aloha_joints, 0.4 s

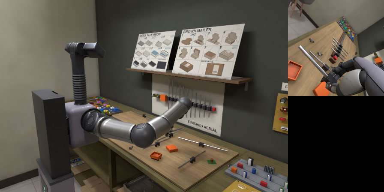R joints 147 85 46 100 -48 -85 -65, 400 -294 152, 2 3 -100, 15 99 3, 11, tips 12 27 104, 20 51 106, 5 51 105, -8 35 47. Torso joints 680. Base. Camera -330 -981 572, 62 75 -22, 77 -63 0
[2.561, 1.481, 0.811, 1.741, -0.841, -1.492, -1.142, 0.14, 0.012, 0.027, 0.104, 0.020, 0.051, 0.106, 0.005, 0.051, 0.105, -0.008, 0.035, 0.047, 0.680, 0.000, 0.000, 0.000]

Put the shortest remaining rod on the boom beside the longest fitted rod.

[2.387, 1.195, 0.904, 1.930, -0.737, -1.130, -0.966, 0.00, 0.013, 0.043, 0.099, 0.018, 0.042, 0.103, 0.004, 0.044, 0.102, -0.008, 0.035, 0.047, 0.681, 0.000, 0.000, 0.000]
